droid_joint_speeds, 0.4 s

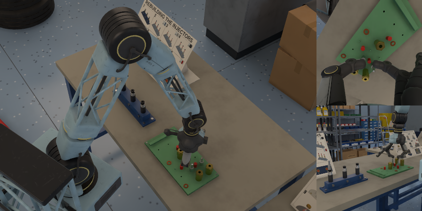R joints 31 21 -2 135 11 22 -62, 448 -231 82, 6 3 -100, 94 33 6, 16, tips 0 -21 158, 30 124 157, 0 19 160, -30 125 157. Torso joints 523. Camera -392 -682 1434, 54 39 -74, 58 -81 0

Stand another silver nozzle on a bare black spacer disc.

[0.15, 0.06, 0.03, -0.03, 0.03, -0.01, -0.13, 0.89, 0.000, 0.000, 0.000, 0.000, 0.000, 0.000, 0.000, 0.000, 0.000, 0.000, 0.000, 0.000, 0.000]
